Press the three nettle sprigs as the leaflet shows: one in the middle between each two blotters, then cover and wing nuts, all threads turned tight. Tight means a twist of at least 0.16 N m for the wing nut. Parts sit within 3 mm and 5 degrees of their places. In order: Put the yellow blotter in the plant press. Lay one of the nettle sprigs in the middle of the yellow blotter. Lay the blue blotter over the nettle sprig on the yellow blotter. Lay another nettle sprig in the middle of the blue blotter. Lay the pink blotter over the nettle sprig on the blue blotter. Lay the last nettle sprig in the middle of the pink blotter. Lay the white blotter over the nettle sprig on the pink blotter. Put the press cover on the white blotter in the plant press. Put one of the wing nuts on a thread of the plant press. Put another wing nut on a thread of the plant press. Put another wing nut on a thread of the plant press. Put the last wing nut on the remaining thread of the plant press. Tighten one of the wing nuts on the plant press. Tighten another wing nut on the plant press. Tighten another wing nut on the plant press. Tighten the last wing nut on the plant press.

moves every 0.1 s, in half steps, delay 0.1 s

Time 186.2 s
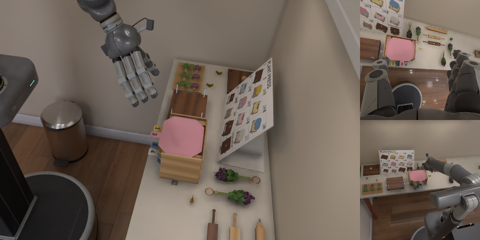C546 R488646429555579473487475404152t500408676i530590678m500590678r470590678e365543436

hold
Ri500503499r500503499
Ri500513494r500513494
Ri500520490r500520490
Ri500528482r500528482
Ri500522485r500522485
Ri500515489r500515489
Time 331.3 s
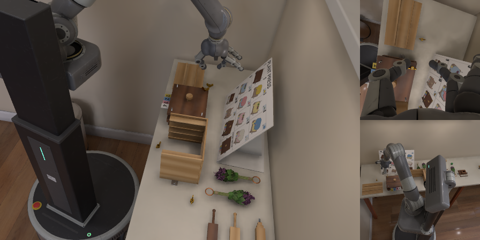C546 R553703537508595530599489507046t500464676i530625657m500534678r470625657e473571507

R523500545492468489500
R523508543492468489500
R521510535490466489500
R516514528491466491500
R516518526491466491500
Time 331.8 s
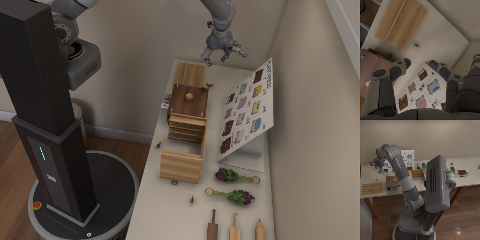C546 R559704548509596525590482539046t500464676i530625657m500534678r470625657e477576514

R515524522491466493500
R513524518491466493500
R510526513491466493500
R509528509491466493500
R507528509493466495500
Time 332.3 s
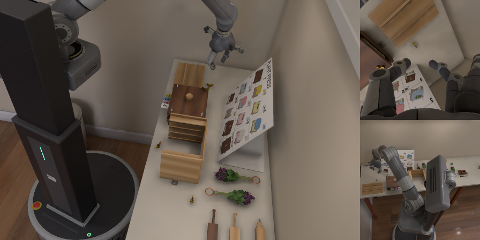C546 R563711553507598519571482568046t500464676i530625657m500534678r470625657e482583518

R505530507492466497500
R505528505492466497500
R501528508492466497500
R501524506493466497500
R499522506494466499500
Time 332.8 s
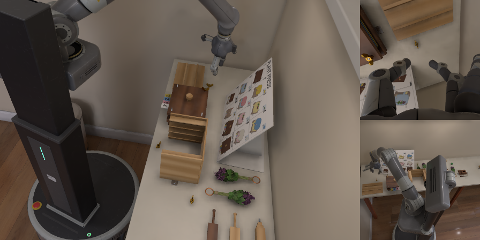C546 R564719555505599513543486589046t500464676i530625657m500534678r470625657e486590520

R497520507494466499500
R494518511494464499500
R494510513494464501500
R494506513494468501500
R495504509496482501500
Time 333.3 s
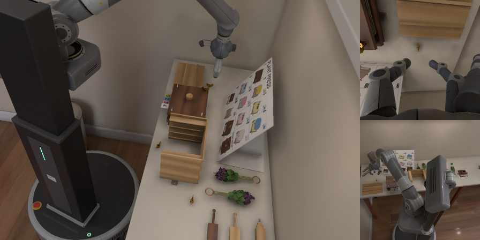C546 R563724558501600508510492599046t500464676i530625657m500534678r470625657e489595521

R496502503500494500500
hold
hold
R502534500t500504500m500495500
R500568500t500512500m500487500
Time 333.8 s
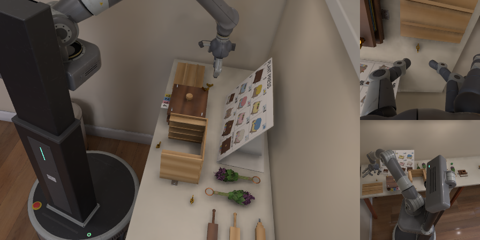C546 R562724558501600508505492600046t500464676i530625657m500534678r470625657e489596522

R500578500
R500566500t500512500m500489500
R498546500t500505500
R500532500t500505500
R500526500t500503499i500499501m500494498r500499501
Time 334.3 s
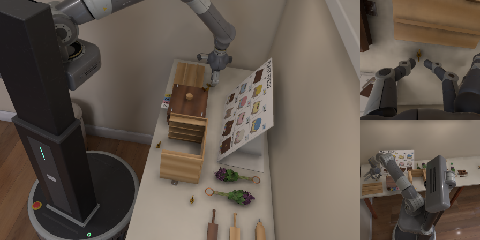C546 R562742558500600508505492600019t500477676i530625657m500519678r470625656e494607523

R500524500t500502500i500500501m500499500r500500501
R500512500
hold
Rm500501500
R500502500i500501499
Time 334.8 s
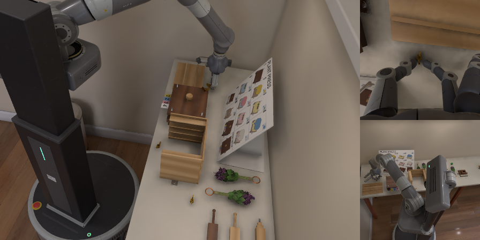C546 R562746558501600508505492600015t500480675i530623658m500518678r470625657e495610524

Rt500503501m500495500
R500502500500502500500t500504500
Rt500504500m500495500
Rt500505500m500494500
Rt500505500m500494500
Rt500505500
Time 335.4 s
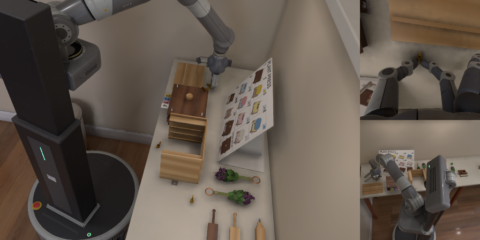C546 R562746558501600507506493600004t500484676i530623659m500511678r470625657e495610524

Rt500502500m500499500
R498494500t500507497i500500499m500487494r500497502
R498482500t500515492i500497503m500475486r500493506
R500466500t500521488i500493506m500466479r500493506
R502452500t500521489i500492506m500468480r500492506
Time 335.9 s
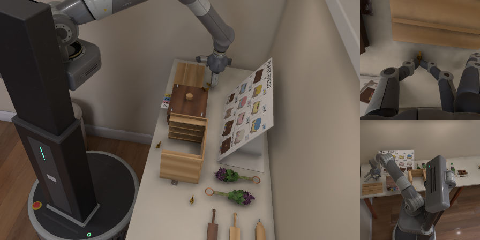C546 R562743558501600508506492600000t500487675i530620662m500508678r470620660e494609524

R500438500i500492506m500468481r500492506
R500428500i500493505r500492506
R500422500i500493505r500492505
R495426495i500494504r500492505e475454498
R468446476498498500500r500492505
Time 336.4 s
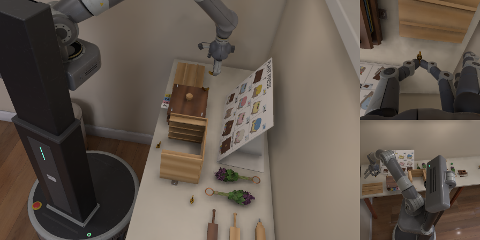C546 R562725558501600508506492600000t500488675i530609670m500508677r470609669e490597522

R439466456498496498500i500499501r500492505
R425472446497496496500i500499501r500492504
R423474447
R422476451i500501499
R422476453498502502500r500497501
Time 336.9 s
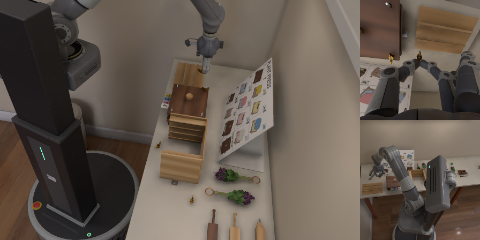C546 R545715546503600507503493600000t500488675i530606672m500508677r470598675e478578516

R422476451500506502500
R422478451500510502500
R422478451501512504500
R429484454501514506500
R457512472501510506500
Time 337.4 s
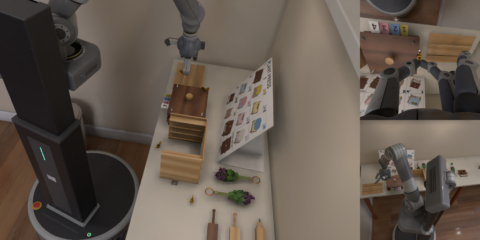C546 R525709533503600507510493599000t500488675i530603673m500508677r470595676e464563508

R488540490
R502554502
R502550502
R498528500
R498508500
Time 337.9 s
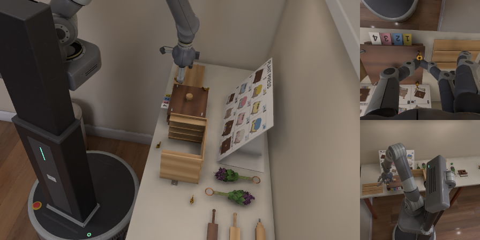C546 R519719530501600507514493599000t500488675i530603674m500508677r470595676e468566507

R500500500
hold
R500500500
R500508500
R500516500500498500500
R500518500
R500516500
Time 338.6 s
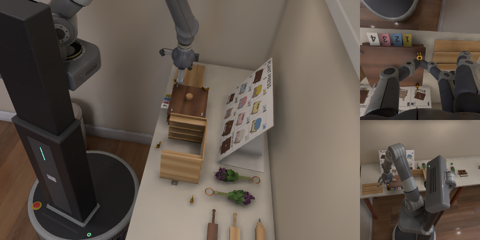C546 R519721530501600507514493599000t500488675i530603674m500508677r470595676e470568508

R498516500
R498514500
hold
hold
R498500502
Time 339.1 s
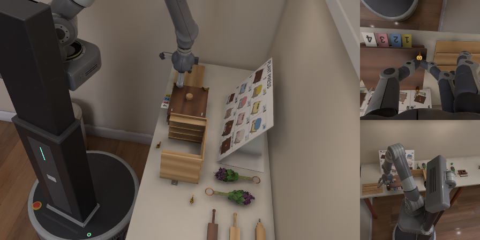C546 R519725529501600507514493599000t500488675i530603674m500508677r470595676e473570508

hold
Rt500515493i500504498m500475487
Rt500505498i500501499m500491496
Rt500499500i500499500m500501500
Rt500498500i500499501m500502500
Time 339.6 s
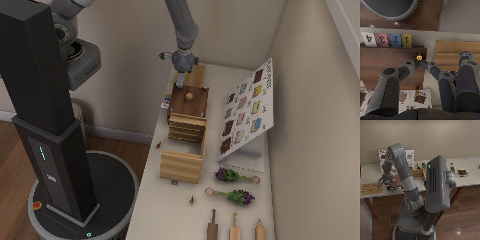C546 R519725529501600507514493599000t500486675i530604673m500508678r470595676e473570508

Rt500497500m500503500
Rt500497500m500504500
Rt500487500i500510493m500514500r500514493
Rt500478500i500511492m500522500r500517491
Ri500516488r500517490
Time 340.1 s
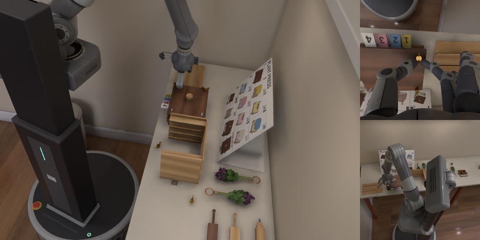C546 R519725530501600507513493599015t500479675i530607671m500517678r470602673e473570508

Rt500489500i500512491m500513500r500515489
Ri500510492r500513490
Ri500506495r500510492
Rr500506495
Ri500502498
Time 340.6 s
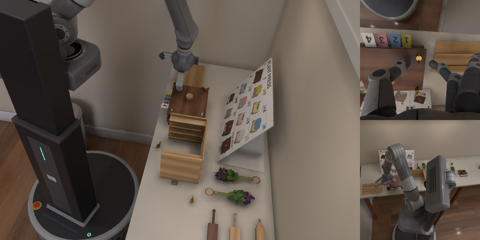C546 R519725530501600507514493599046t500464676i530623659m500533678r470623659e473570508

R500498500
R500486500
R500470500i500503497
R498456500
R500446500
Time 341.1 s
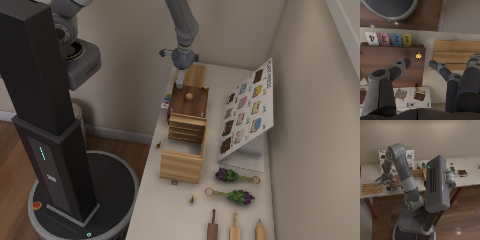C546 R519721530501600507514493599046t500464676i530622659m500534678r470624657e470568508

R500434500
R501428496500498500500
R507440481498488498500
R515456463495476497500
R516466459495470497500
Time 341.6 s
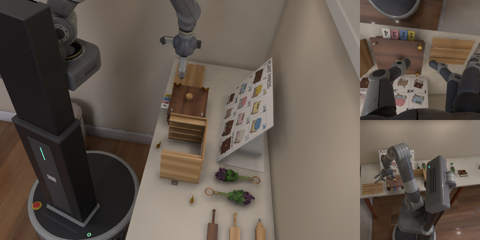C546 R520704527502600506507493600046t500464676i530622659m500534678r470624657e459560504

R511470464495468497500
R506474469493468495500
R502478473491470495500
R501480478492470497500
R499482478490470497500
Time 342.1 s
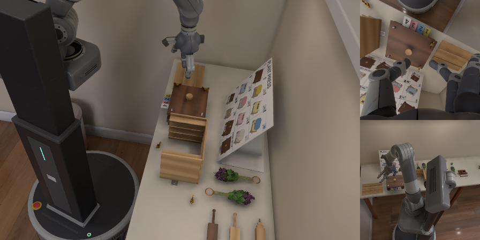C546 R523696517505600502476500597046t500464676i530622659m500534678r470624657e454556499

R497484480490472497500
R494486485492474499500
R497494490494484499500
R499498496
hold
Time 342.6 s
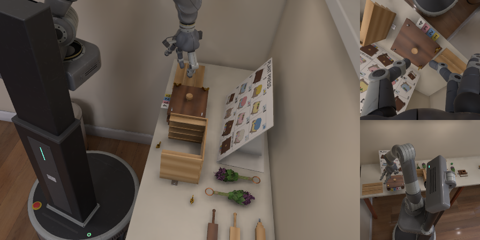C546 R522693513507600496456507589046t500464676i530622659m500534678r470624657e450554498

R500500502500500500500
B499500500
B493500500
B480500500
B466500500
B455500499
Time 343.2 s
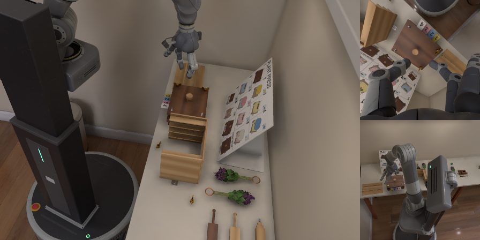C546 R521693512507600495456507589046t500464676i530622659m500534678r470624657e448554495

B447500499
B442500499
B441500499
B444500499
B449500499
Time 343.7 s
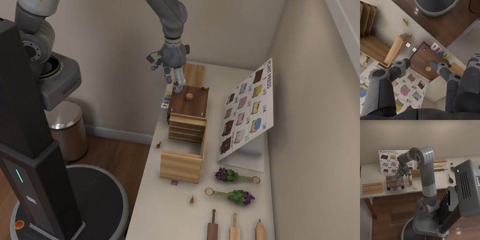C546 R507693483507600496456507589046t500464676i530622659m500534678r470624657e435554469

B458500500
B470500500
B483500500
hold
hold
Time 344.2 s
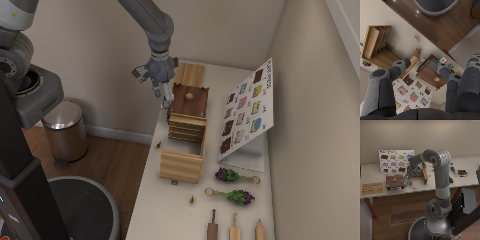C546 R498693465507600496456507590046t500464676i530622659m500534678r470624657e426554450

hold
hold
hold
hold
R500500500
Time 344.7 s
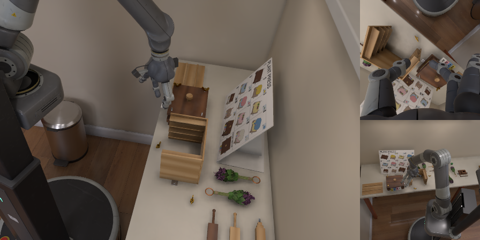C546 R499693465507600496456507589046t500464676i530622659m500534678r470624657e426554450

hold
hold
hold
R497496494496486499500
R494492489490472499500
R490492489488466500500
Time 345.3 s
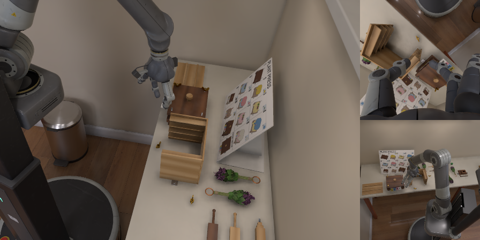C546 R498692464508599494449509586046t500464676i530622659m500534678r470624657e426554450

R490494489488466500500
R493496491488468500500
R493498491488468500500
R493502493488468500500
R491504493488468502500
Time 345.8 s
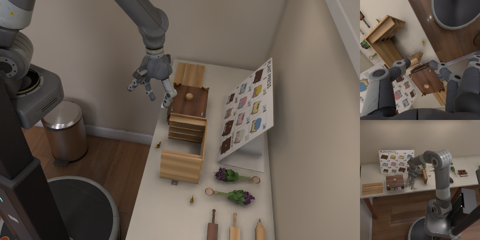C546 R496691461512598486425518564046t500464676i530622659m500534678r470624657e423552451

R491506493488468502500
R493506495488468502500
R493508497486468502500
R493512497486466502500
R495512497488468502500
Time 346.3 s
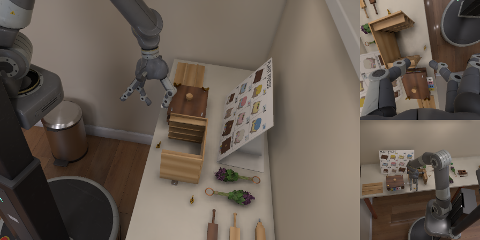C546 R494693459516596478409523534046t500464676i530622659m500534678r470624657e422552453

R493514495488468502500
R493516495488468502500
R495516497488468502500
R498518498488468502500
R500520498488468502500
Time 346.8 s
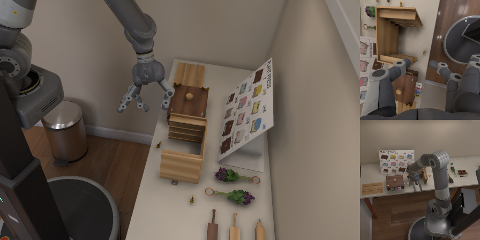C546 R493697458522594473403523501046t500464676i530622659m500534678r470624657e423553455

R498522498488468504500
R498522498488468504500
R499522496488468504500
R502524498488468504500
R502528498490468503500
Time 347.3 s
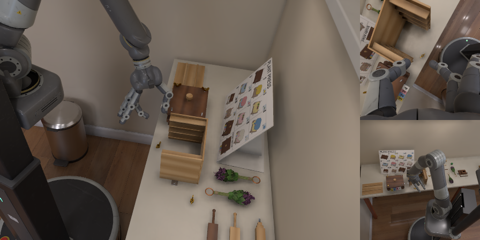C546 R493704457527592470407517468046t500464676i530622659m500534678r470624657e427555459

R502528498490468503500
R502530498488468504500
R504530499488466504500
R506532499490466503500
R508532497490468503500
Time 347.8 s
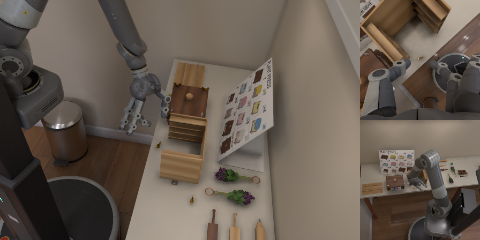C546 R494712457533590471422509438046t500464676i530622659m500534678r470624657e432559464

R508532497488468504500
R508534497488468504500e529524516
R508536499490468503500
R510534499490470503500
R506520499494482503500
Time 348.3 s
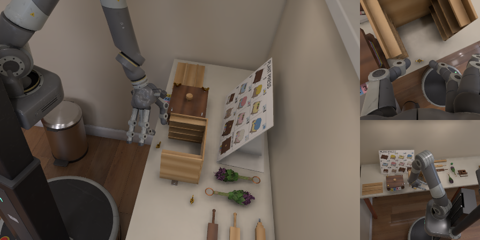C546 R496722456538588473445499417046t500464676i530622659m500534678r470624657e440566470

hold
hold
R500500500
hold
R500518498
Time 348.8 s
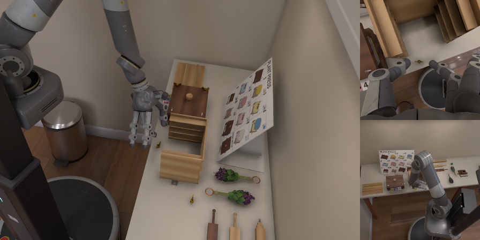C546 R497724456539588474449497414046t500464676i530622659m500534678r470624657e442568470

R499550496
R501572496
R501572496
R497558496
R498538500
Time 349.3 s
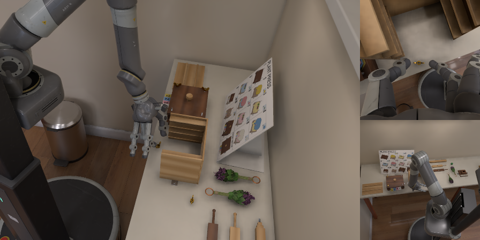C546 R497739455539588473449497414046t500464676i530622659m500534678r470624657e454579471

R500528500
R500526500
R500520500
R500508500500502500500
hold
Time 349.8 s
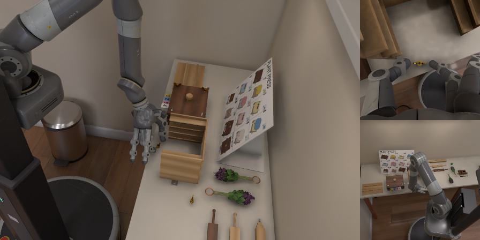C546 R497746455539588474449497414046t500464675i530622659m500534678r470624657e460586471

hold
Rt500503500i500502498m500496500
R500500498500498500500t500504500
Rm500496500
Rt500504500i500503497m500496500
R500500498t500504500m500496500
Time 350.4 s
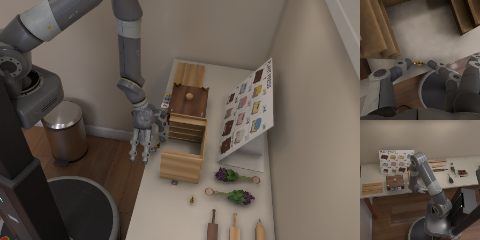C546 R497746455539588474449498414040t500467675i530621660m500530678r470624657e461586471

Rm500496500
R500490498t500504500m500496500
R500478500t500504500m500496500
R500466502t500501500m500496499e477470497
R498456500t500506498i500501499m500488496r500495504e467460497
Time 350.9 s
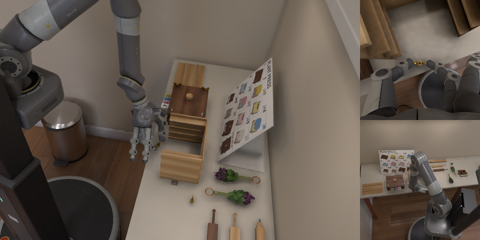C546 R497744455539588474449497414032t500471676i530621661m500526678r470624657e459584471

R498440500t500512496i500497503m500480493r500493506e454448501
R500428500t500513495i500493505m500479492r500493506e440440503
R500424500t500514496i500492506m500479493r500492506e434440504
R501430504500502500500t500514496i500492506r500492506e436448505
R495462521500516500500i500492505r500492506e460476520
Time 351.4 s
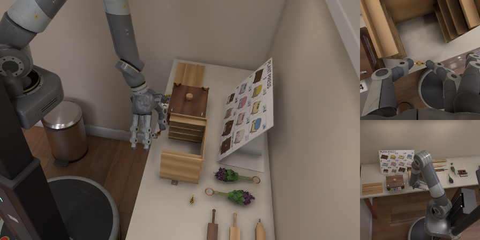C546 R497724455539588474449498414029t500472675i530613666m500524677r470615664e445570470

R489496538502528498500i500493505r500492505e487504532
R489510546503534495500i500496502r500492505
R491506546503536495500i500496502r500492505
R494500541504534497500i500499500r500492505
R498496541506534497500i500496502
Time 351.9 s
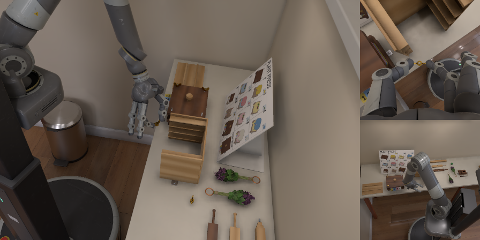C546 R494722466534588466427502432029t500472675i530604672m500524678r470604672e440568476

R504490538506534497500i500495503r500497501
R507484535504534497500
R511480533504534499500
R515476532504534499500r500497501
R519472532504534499500r500496502
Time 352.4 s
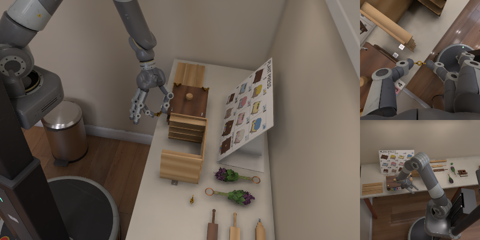C546 R496718476523589461409506460029t500472675i530600675m500524678r470599674e441569477

R522470529504534501500
R528466526503534504500
R532466526501534504500
R535468529501534506500
R537472531499534506500
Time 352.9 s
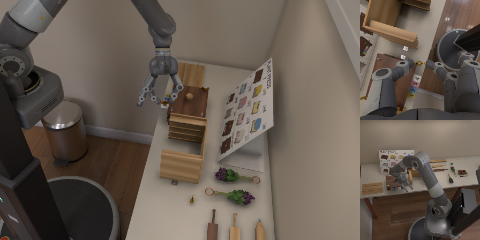C546 R502709484507590457400504492029t500472675i530599675m500524678r470595676e445571475

R537490533493532509500
R534510536492528511500
R520532525495516509500
R505546507
R498552498
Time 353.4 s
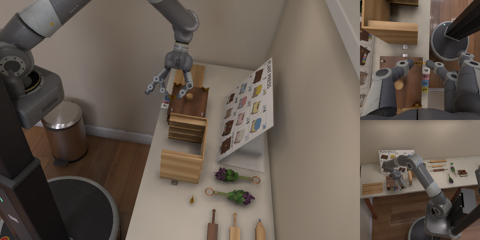C546 R510711492489588454401496516029t500472675i530599675m500524678r470595676e455585481

R500548500
R502530500
hold
hold
hold
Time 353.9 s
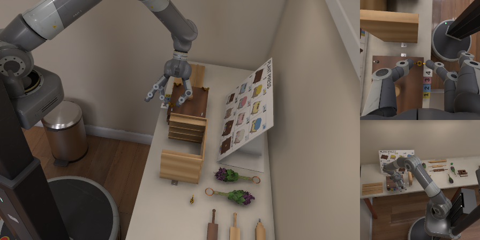C546 R510719491490588454401497515029t500472675i530599675m500524678r470595676e458590483

R502510500500502500500
R502518500
R502518500500502500500
R500514500
R500514500
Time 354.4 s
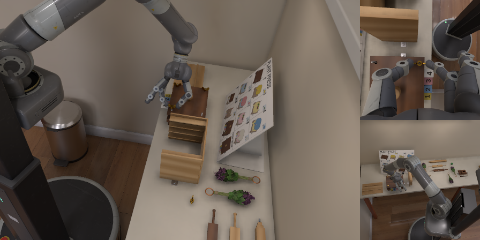C546 R510723491489588454402497517029t500472675i530599675m500524678r470595676e459592483

R500514500
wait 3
Rt500510497m500484495r500499500
Rt500504499m500495498r500499500
Rt500499500m500501500r500501500
Rt500498500m500502500r500501500
Rt500497500m500503500
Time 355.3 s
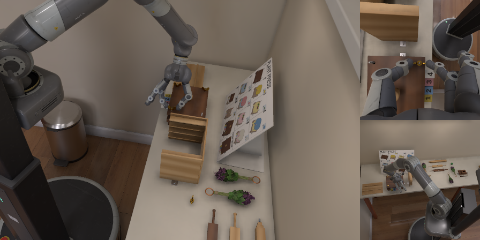C546 R510725491489588454401497517033t500470676i530599675m500526678r470596676e460594483

Rt500496500m500504500
Rt500493500i500512492m500507500r500514492
Rt500495500i500519488r500517490
Rt500498500i500519487r500517490
Ri500514490r500516489
Rr500513490
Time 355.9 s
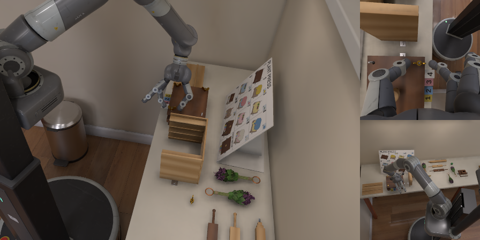C546 R510725491489588454401497517046t500464676i530616664m500533678r470611668e460594483

hold
R500498500i500505496r500505495
R500486500i500505496
R500470500
R500456500
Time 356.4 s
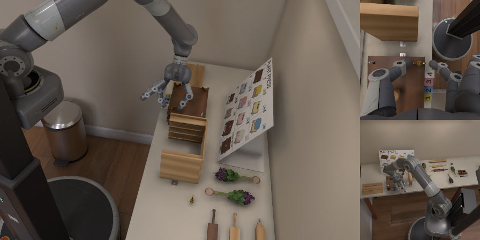C546 R510724491489588454402497517046t500464676i530623659m500533678r470623658e460593483

R500448498
R500434498i500502498r500501500
R503428495500502498500
R524448468499512490500
R546474439498524484500i500503497
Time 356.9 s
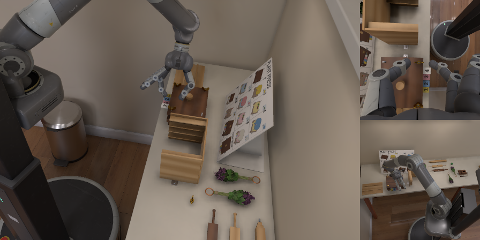C546 R511708491490589455402498517046t500464676i530623659m500533678r470625656e454583480

R554486427499530480500
R550488430499532480500
R545486433501532480500
R543486437503530479500
R541486437503530481500
